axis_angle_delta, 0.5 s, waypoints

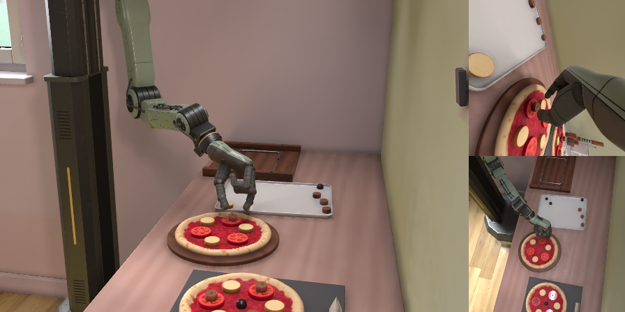R 489 -423 869, 8 -61 -79, 99 13 0, 19, tips 20 30 149, 20 84 151, 8 52 88, -13 48 78. Camera 703 -1716 1404, -16 94 -30, 99 17 0

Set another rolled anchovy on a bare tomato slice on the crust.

position: 11.4 14.3 1.6; rotation: -0.10 -0.05 0.99 17.6; gripper: 2.0; thumb: 0.0 -0.1 0.0; index: 0.0 0.0 -0.1; middle: 0.0 0.0 0.1; ring: 0.0 0.0 0.1
